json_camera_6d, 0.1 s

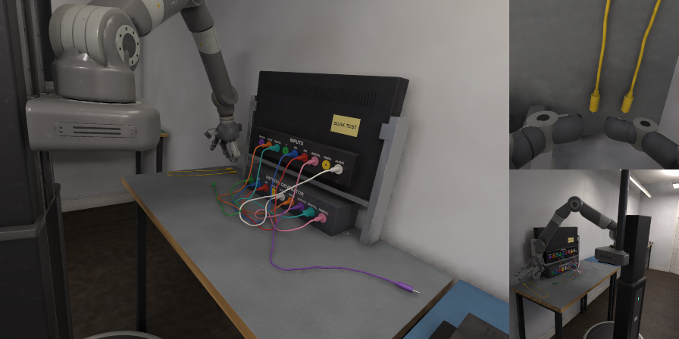R -110 -47 1226, 3 86 50, -51 -42 75, 17, tips 0 -21 157, 30 125 157, 0 19 160, -30 124 157. Base. Camera 391, 11 -95 -28
{"arm": {"position": [-0.110, -0.047, 1.226], "rotation": [-0.861, 0.276, -0.428, -0.509, -0.422, 0.750], "gripper": 0.017, "thumb": [0.000, -0.021, 0.157], "index": [0.030, 0.125, 0.157], "middle": [0.000, 0.019, 0.160], "ring": [-0.030, 0.124, 0.157]}, "base": [0.000, 0.000, 0.000]}

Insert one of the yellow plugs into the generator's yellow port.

{"arm": {"position": [-0.108, -0.040, 1.244], "rotation": [-0.860, 0.281, -0.425, -0.509, -0.431, 0.745], "gripper": 0.017, "thumb": [0.000, -0.021, 0.158], "index": [0.030, 0.124, 0.157], "middle": [0.000, 0.019, 0.160], "ring": [-0.030, 0.124, 0.157]}, "base": [0.000, 0.000, 0.000]}
